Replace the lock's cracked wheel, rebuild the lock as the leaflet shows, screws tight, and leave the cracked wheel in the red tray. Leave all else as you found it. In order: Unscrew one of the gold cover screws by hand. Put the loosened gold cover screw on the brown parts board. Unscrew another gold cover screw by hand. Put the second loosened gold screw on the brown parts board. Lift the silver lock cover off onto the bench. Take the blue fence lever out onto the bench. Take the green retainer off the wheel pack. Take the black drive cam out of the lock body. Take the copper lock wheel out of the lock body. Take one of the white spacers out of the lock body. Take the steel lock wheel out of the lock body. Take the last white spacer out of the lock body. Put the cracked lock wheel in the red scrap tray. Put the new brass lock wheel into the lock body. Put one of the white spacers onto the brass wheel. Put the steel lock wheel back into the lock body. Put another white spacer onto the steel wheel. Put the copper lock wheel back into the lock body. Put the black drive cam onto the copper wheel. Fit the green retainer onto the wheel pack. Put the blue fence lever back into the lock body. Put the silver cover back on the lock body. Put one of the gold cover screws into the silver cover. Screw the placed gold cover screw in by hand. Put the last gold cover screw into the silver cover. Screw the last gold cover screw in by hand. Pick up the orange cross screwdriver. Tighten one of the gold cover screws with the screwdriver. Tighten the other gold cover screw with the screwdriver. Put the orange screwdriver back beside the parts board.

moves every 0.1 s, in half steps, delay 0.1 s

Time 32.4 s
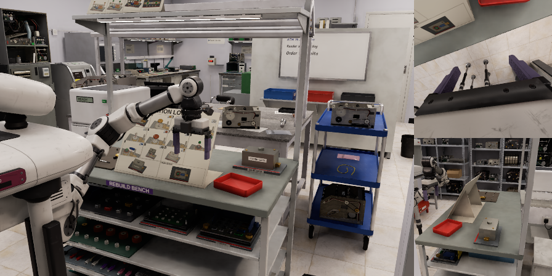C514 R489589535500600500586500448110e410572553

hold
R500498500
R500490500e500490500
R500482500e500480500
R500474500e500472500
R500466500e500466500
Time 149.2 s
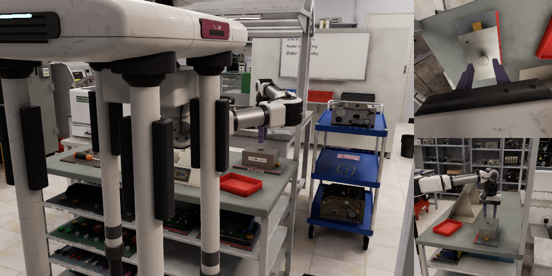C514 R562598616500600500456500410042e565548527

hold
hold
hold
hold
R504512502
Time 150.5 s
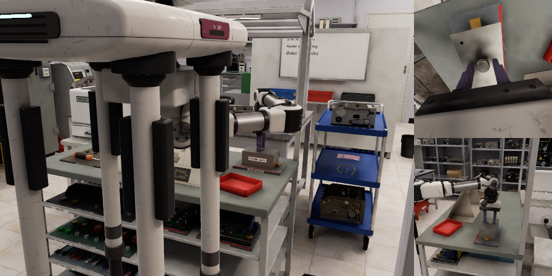C514 R561606616500600500457500410038e566553527

R500500500500500500469
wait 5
R500492500
R500480500
R500462500
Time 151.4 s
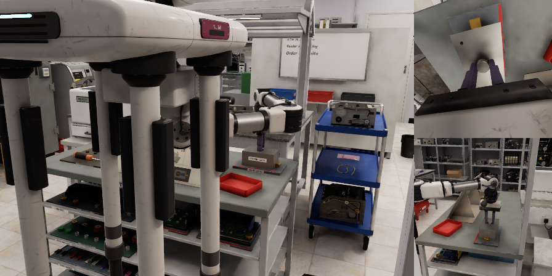C514 R561606616500600500456500410027e565553527

R500450500
R500438500
R500436500e496464505
R500438500e495464506
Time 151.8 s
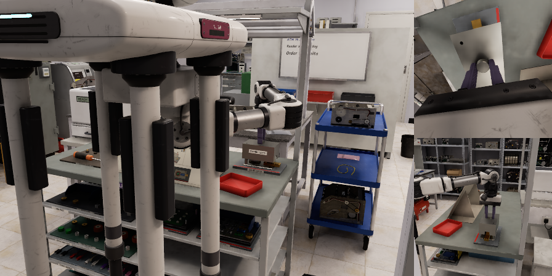C514 R561596616500600500457500410027e565549527

R497446501e495474506
R489460506e494480508
R476474513e492482514
R453486527
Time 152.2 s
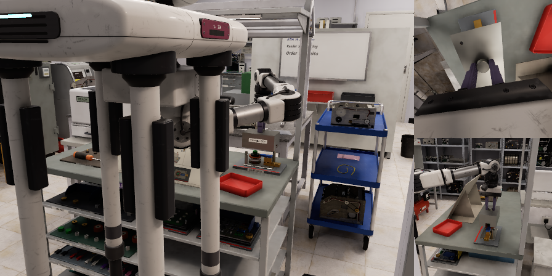C514 R560585617500600500456500410027e564543529

R430496539
R414502549
R405508554e467498564
R400520556e462502564
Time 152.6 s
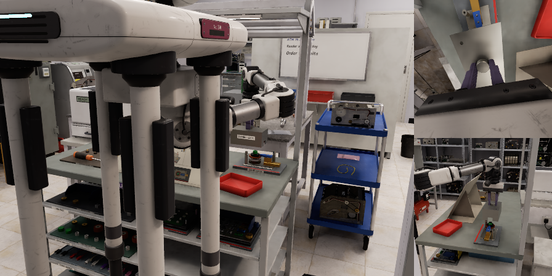C514 R547584625500600500456500410027e560542538

R403534555e460512565
R411552552e460522559
R421564543
R445566530
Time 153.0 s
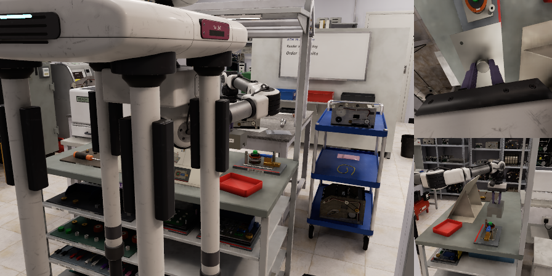C514 R526592637500600499457500410027e551545552

R468564518
R486554507
R496542500e501520503
R500524500
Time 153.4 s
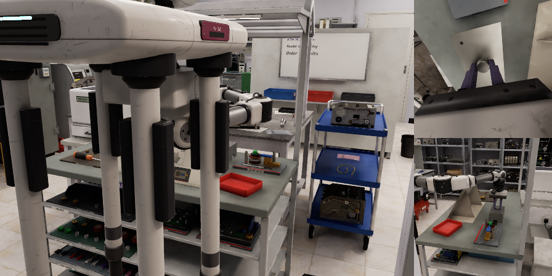C514 R517606642500600500456500410027e547552558

R500510500
hold
R500502500500500500515
hold
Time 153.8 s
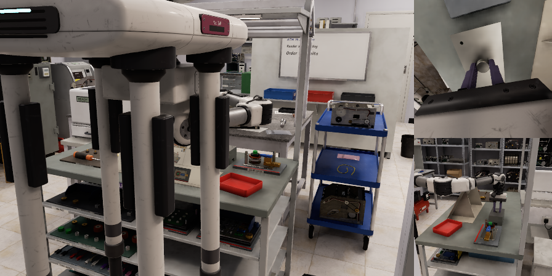C514 R517610642500600500456500410027e547554558

hold
hold
hold
hold
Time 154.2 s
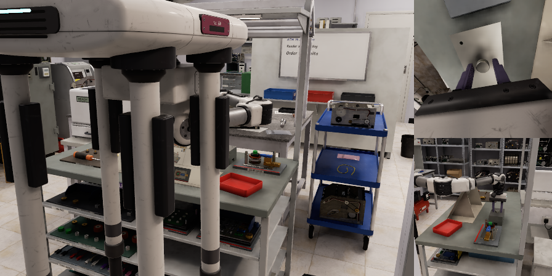C514 R517610642500600500456500410042e547554558

R500490500
R500478500
R500466500
R503460499500500500489
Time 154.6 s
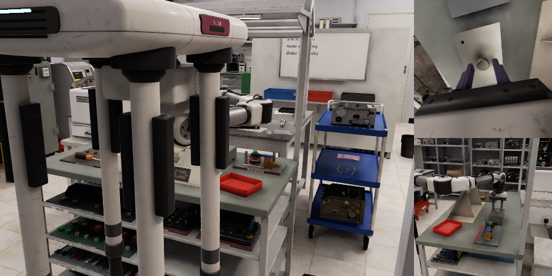C514 R517607642500600500456500410042e547553558

R512464492
R529474485
R556486468e532488459
R582498454e545494444
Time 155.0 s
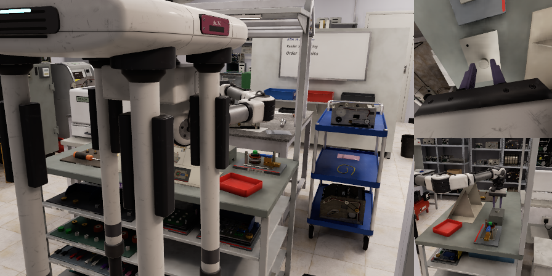C514 R522600640500600500457500410031e549550556

R600506444e550502428
R609510439
R615516436
R614514437e537506422
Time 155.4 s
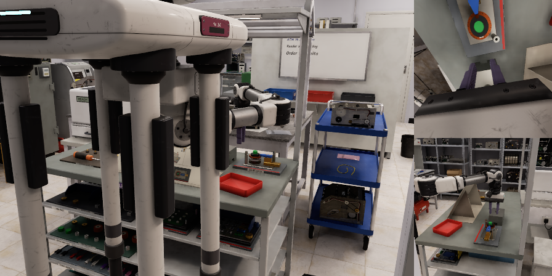C514 R544602627500600500456500410031e559550541

R603516441
R591512449
R565508463
R539504478
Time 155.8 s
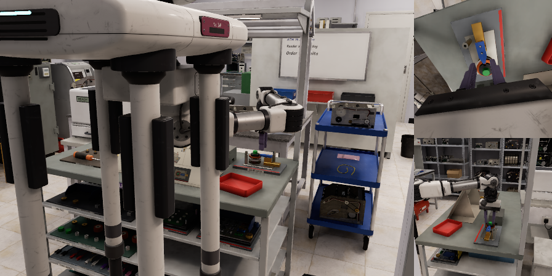C514 R565605614500600500456500410031e566553526

R518502490
hold
hold
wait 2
R499514502
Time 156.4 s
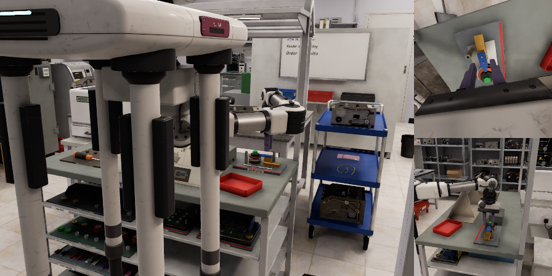C514 R569605612500600500456500410031e567553523

R499528502
R499534502
R500530500
R500518500
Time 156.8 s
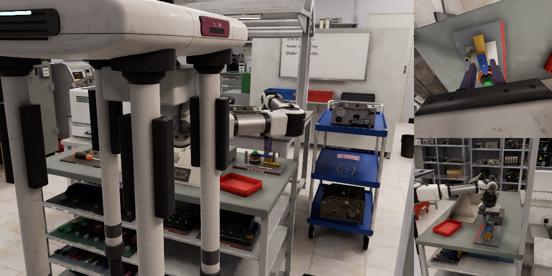C514 R568610613500600500456500410031e567556523

R500508500500500500469
R500502500
hold
hold
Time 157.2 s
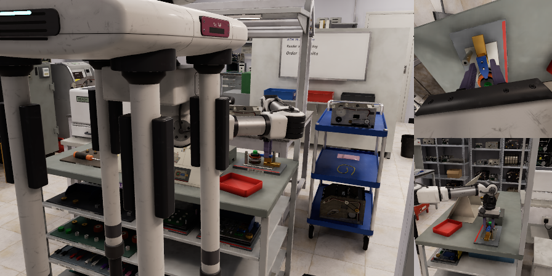C514 R568613613500600500456500410031e567558523

hold
hold
hold
hold
R500488500
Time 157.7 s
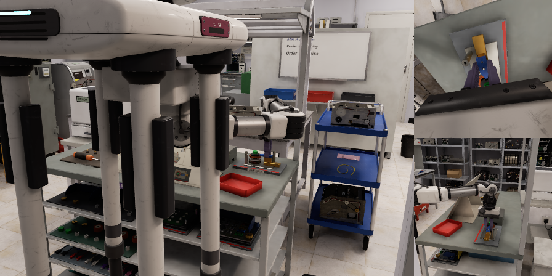C514 R568613613500600500456500410019e567558523

R500474500
R500458500
R499450497
R495456487
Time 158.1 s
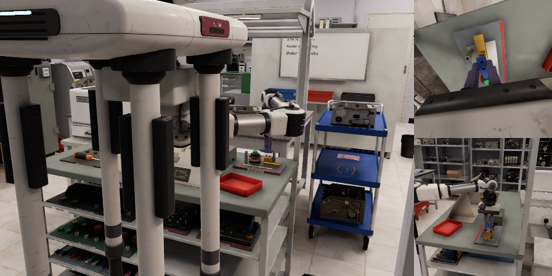C514 R568606613500600500456500410019e567555523

R492470470e508484473
R483488442e514492445
R473504413e517506418
R467524393e517516400
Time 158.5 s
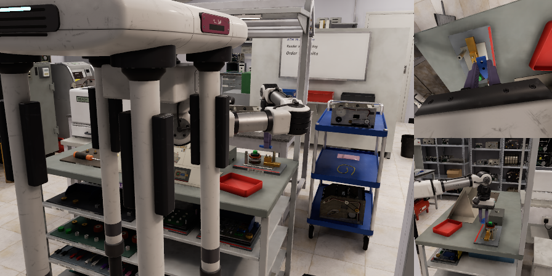C514 R565601603500600500456501410019e568552517

R462538384
R463554389
R469566403e495538405
R477572430e492534430
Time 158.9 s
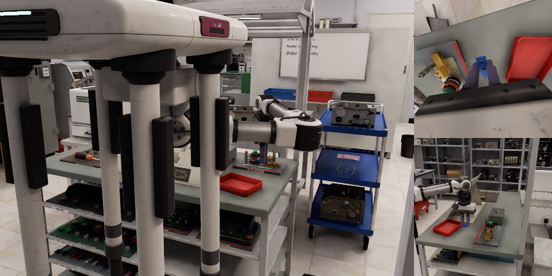C514 R558610580501600501456501410019e570558493

R485570456
R494560480
R498546495
R500526500
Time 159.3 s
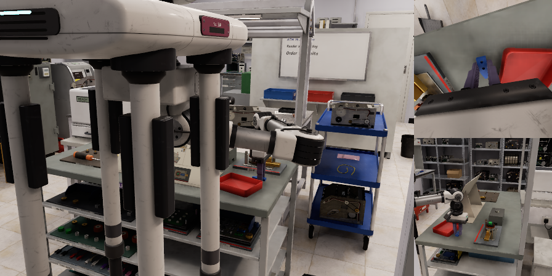C514 R555624571500600500456500410019e569565483

R500512500
hold
R500504500498500499512
R500506500
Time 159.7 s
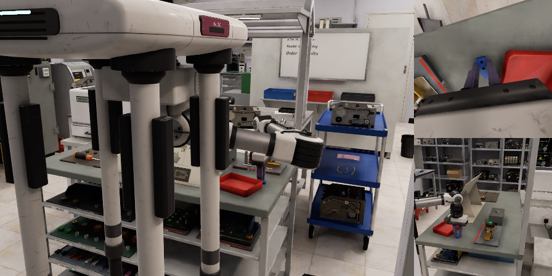C514 R555626571500600500456500410019e568568483

hold
R500506500500500500500
hold
hold
hold
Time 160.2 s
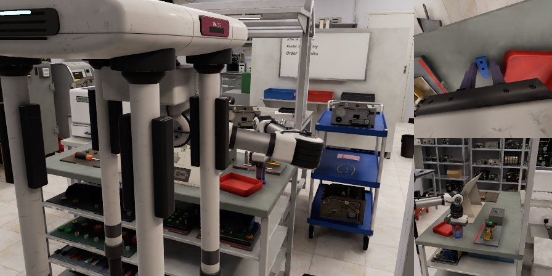C514 R555627571500600500456500410030e568568483

hold
R502496501
R502484501
R500468500
R499454502e505470504
R499444517
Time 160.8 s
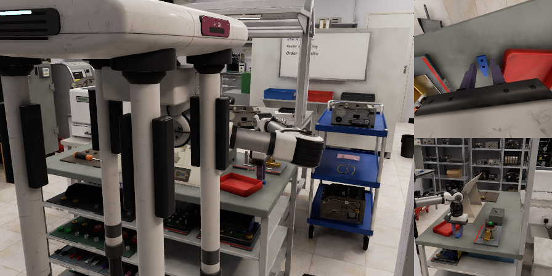C514 R555623571500600500456500410031e568566483

R501440536
R500444568
R501452599e506472599
R500466621
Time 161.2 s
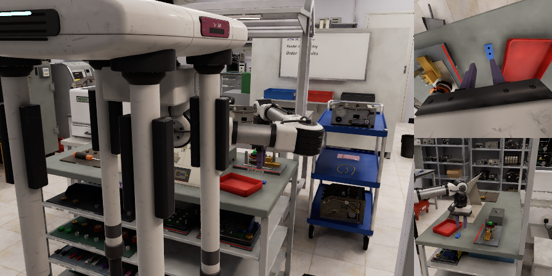C514 R555611580500600500456500410031e570559492

R500478632e488478628
R500490627e479482624
R502496613e475490605
R501500580
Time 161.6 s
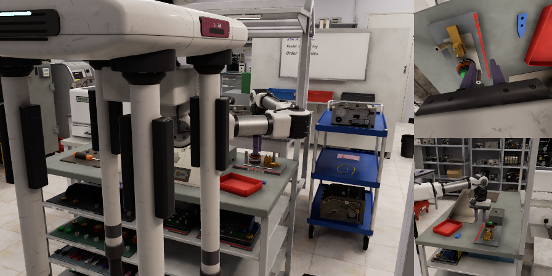C514 R555605607499600499456499410031e568555519

R501502547
R502502521
R501500507
hold
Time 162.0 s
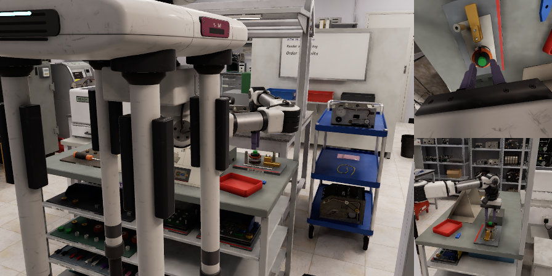C514 R556605619499600499456499410031e564554530

hold
hold
R502512501
R502522501
R500526500
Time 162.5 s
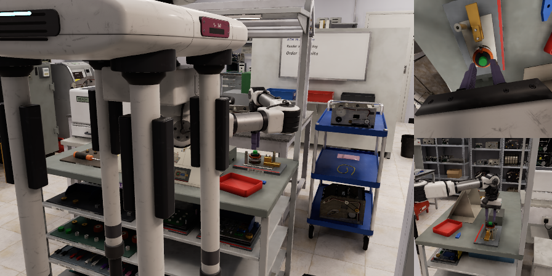C514 R556606619500600500456500410031e564555530

R500522500
R500514500
R500506500501500498469
hold
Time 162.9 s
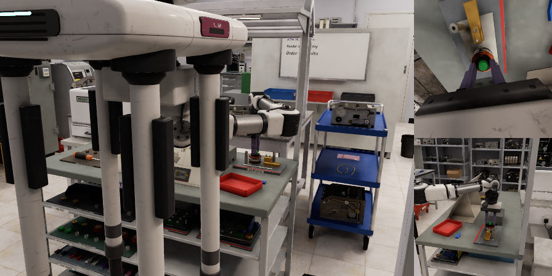C514 R556611619500600500456500410031e564557530

R500500500500500500500
hold
hold
hold
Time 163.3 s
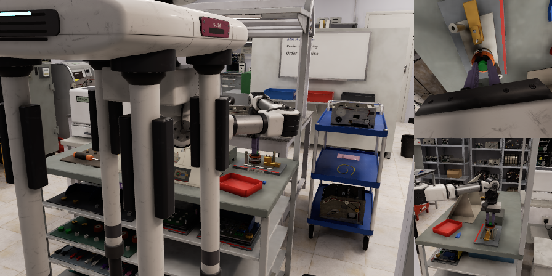C514 R556611619500600500456500410019e564557530

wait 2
R500490500
R500478500
R500464500
R501458498
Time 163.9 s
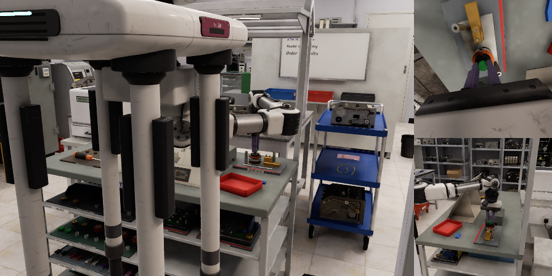C514 R556607619500600500456500410019e564556530

R502464490
R504474476
R511490452
R516506430
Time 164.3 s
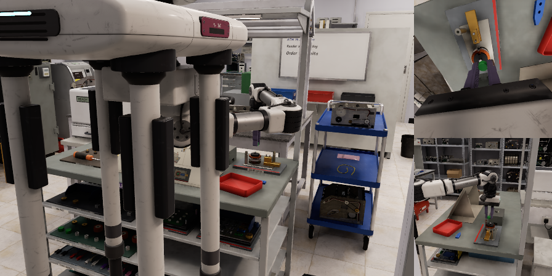C514 R556601615501600500456500410019e565553528

R519522414
R520538408e520522408
R518554412
R516566422
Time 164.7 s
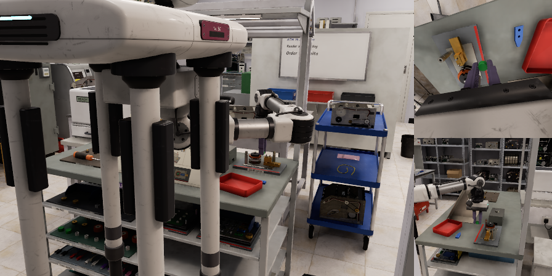C514 R560607596501600500456501410019e570557510

R511568446
R507570466e498532466
R503560484
R502546496
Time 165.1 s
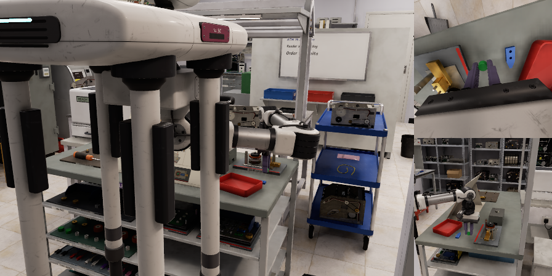C514 R562622586500600500456500410019e570565497

R502526501
R500512500
R500504500
R500504500500500500512
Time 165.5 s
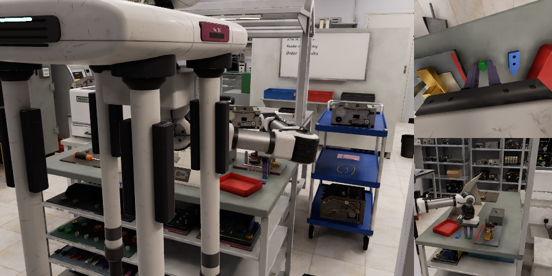C514 R563626586501600500456500410019e570569496

hold
hold
hold
hold
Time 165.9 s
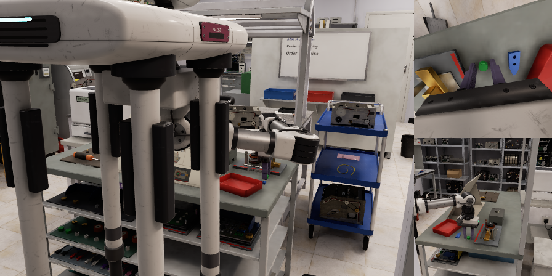C514 R563627586500600500456500410031e570569496

hold
R500490500
R500474500
R500452500
R499438502500500500520e504466502
R497430512e503458517
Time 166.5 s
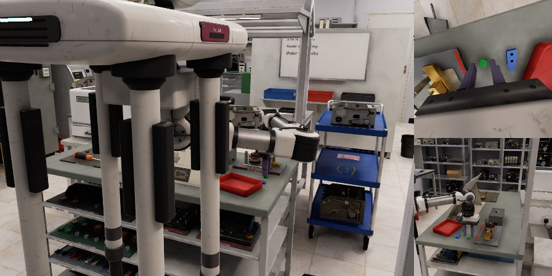C514 R563621586500600500456500410031e570566496

R494432524e502460529
R490448546e499468550
R484466570
R481484586
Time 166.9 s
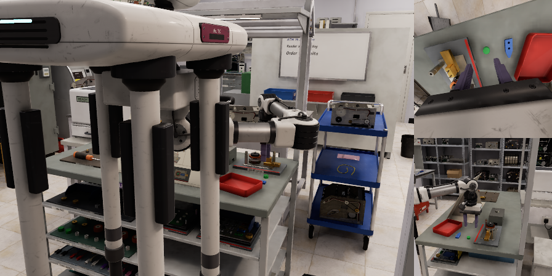C514 R561607591500600500456500410051e570558503

R480494592
R482500588
R484500578e479492576
R488500556e481492551
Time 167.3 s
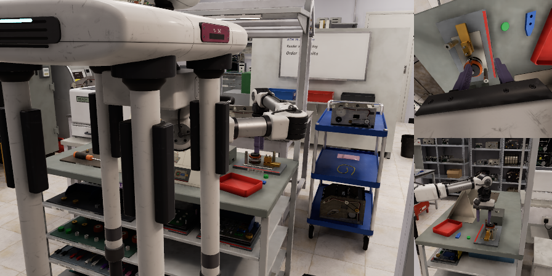C514 R558605610500600499456499410051e567557522

R494500532e489496528
R498502514
hold
hold
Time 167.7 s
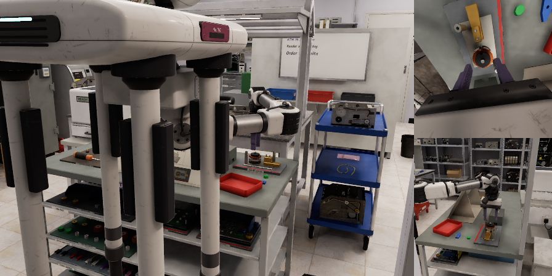C514 R556605619500600500456500410051e564556530

hold
hold
R500514500
R502530501
R503536499
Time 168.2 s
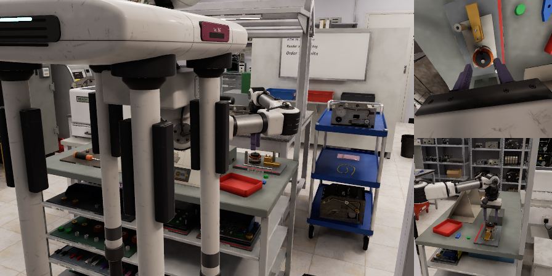C514 R556606619500600500456500410051e564556530

R501532498
R498520499
R500508500500500500460
R500502500500500500460
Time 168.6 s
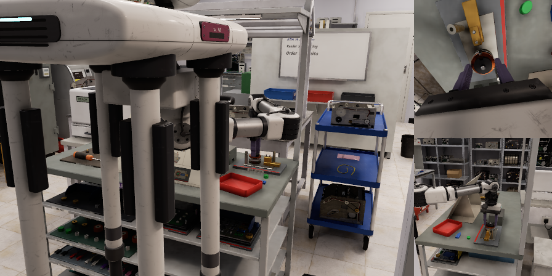C514 R556613619500600500456500410051e564560530

R500500500500500500460
hold
R500498500500500500460
R500500500500500500490
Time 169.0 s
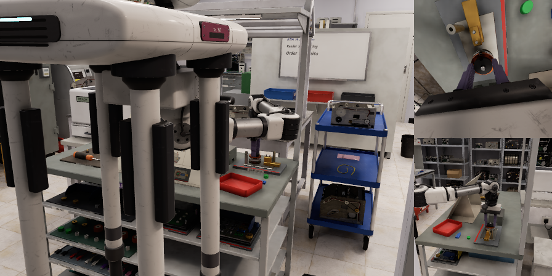C514 R556613619500600500456500410039e564560530

R500500500500500500490
R500500500500500500490
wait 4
R500488500
R500474500e501482498
R500458500e502472501
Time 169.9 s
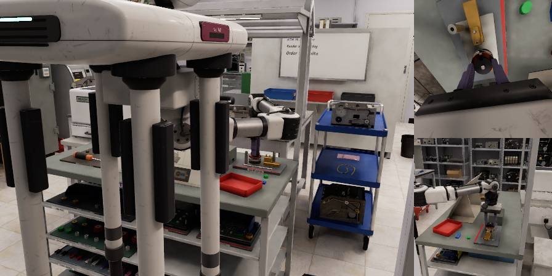C514 R556611619500600500456500410039e564560530

R502448501e499474502
R511454509e495476511
R525468522e491480520
R549490542e483490538
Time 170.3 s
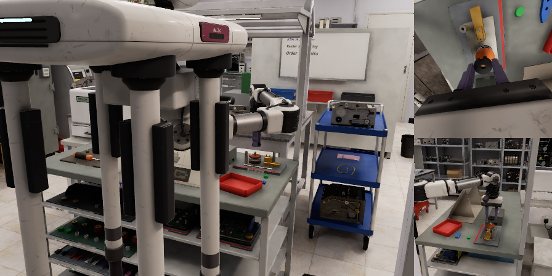C514 R558602620500600500456500410039e564554531

R571510561e472496557
R581536569e462508570
R578556566
R559574549
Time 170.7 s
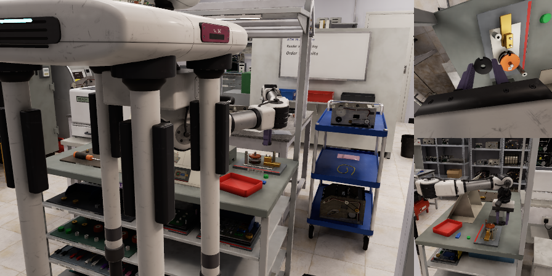C514 R573605633499600499456499410039e558554543

R537584530
R518578515
R506566505
R502542501
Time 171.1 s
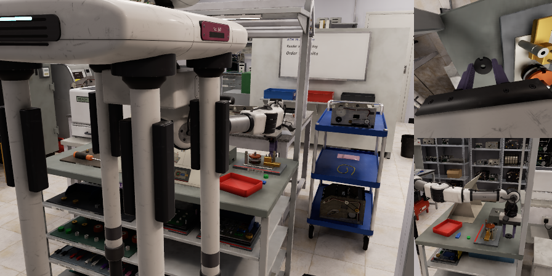C514 R580622638500600500456500410039e551561553

R500520500
R500508500
R500506500500500500512
hold
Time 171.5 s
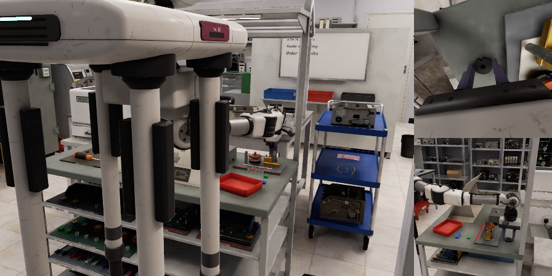C514 R580626638500600500456500410039e550564554

hold
hold
hold
hold
R500486500
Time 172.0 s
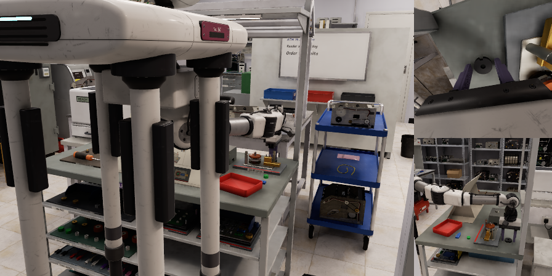C514 R580627638500600500456500410051e550564554

R500470500
R500448500e504468495
R496432498500500500514
R487424490
